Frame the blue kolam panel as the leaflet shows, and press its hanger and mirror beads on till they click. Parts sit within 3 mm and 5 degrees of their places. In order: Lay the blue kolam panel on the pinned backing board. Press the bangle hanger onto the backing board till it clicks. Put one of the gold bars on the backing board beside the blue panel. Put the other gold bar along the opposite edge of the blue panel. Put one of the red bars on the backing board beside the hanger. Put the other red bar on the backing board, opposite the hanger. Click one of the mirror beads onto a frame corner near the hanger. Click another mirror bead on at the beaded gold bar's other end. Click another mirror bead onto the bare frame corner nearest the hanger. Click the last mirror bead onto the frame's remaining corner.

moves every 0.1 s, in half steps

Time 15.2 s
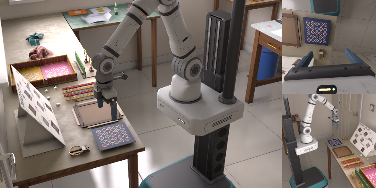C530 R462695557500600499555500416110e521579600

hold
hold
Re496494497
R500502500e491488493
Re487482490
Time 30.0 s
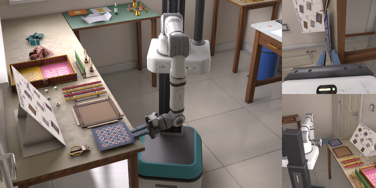C530 R486741580408514463514599505019e538641605

R483496495499500504500
R484492494497500506500
R486490495497500506480
R486490495497500506500
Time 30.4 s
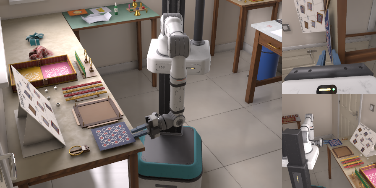C530 R486741580408513464512599504021e539641604

hold
hold
hold
hold
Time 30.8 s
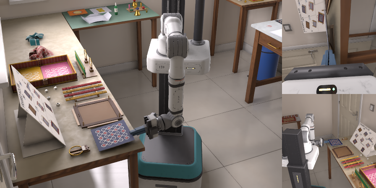C530 R484740580407511464510599503001e537641604

hold
hold
R500488500
R499474501
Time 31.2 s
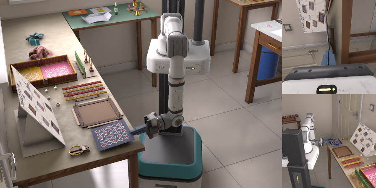C530 R484738580408511463510599503001e537641605

R494458513
R487452532
R475466558
R464486581
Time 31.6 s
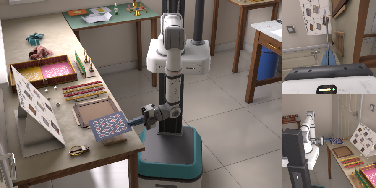C530 R480730589408511463510599503001e534632606

R459498590
R461500591
R462502592
R461502594
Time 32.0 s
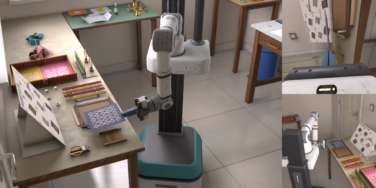C530 R471731608408511463510599503001e523634607

R458502594501502501500
R459500593
R463502585
R467500575
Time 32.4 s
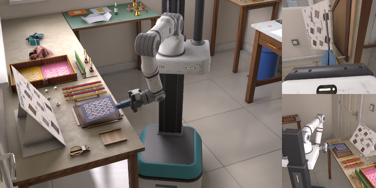C530 R463731626407510464510599504001e505641610

R477502555
R486500536
hold
R497500506
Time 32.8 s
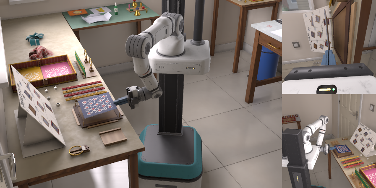C530 R460731633407510464509599504001e495644614

hold
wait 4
R497510500501500499500
R496522502506498497500
R494530503507498495500
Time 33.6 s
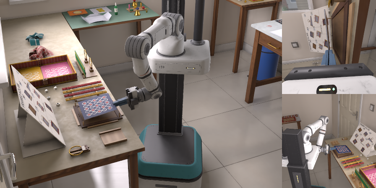C530 R460733633408512464510599506001e493646615

R496530504506498497500
R497524503
R499516501
hold
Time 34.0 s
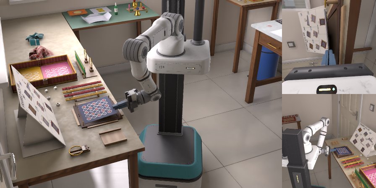C530 R459738634408514463511599508001e491650616

hold
R503500500501496499500
R504500501501492499500
R504500501499494499500
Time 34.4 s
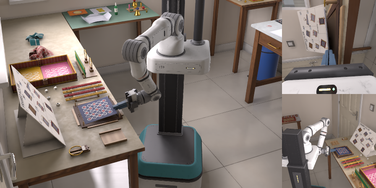C530 R459739634409514461512599509001e490651617

R501502499497496497500
R500502497494498497500
R499502499494498497500
R499502499
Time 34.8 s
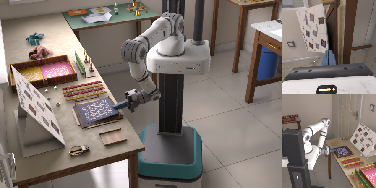C530 R459739634409514460513599505001e489651617

R499502499499500499500
R497500497500502500500
hold
R499500499500502500500
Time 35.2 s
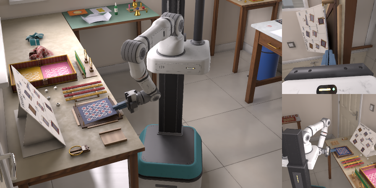C530 R459739634409514461513599505001e489651617

hold
R500500500
hold
R500500500500500500511
R500500500
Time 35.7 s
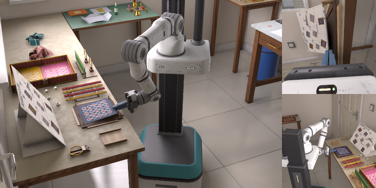C530 R459739633409513461513599505001e490651617

hold
hold
hold
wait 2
R497500500
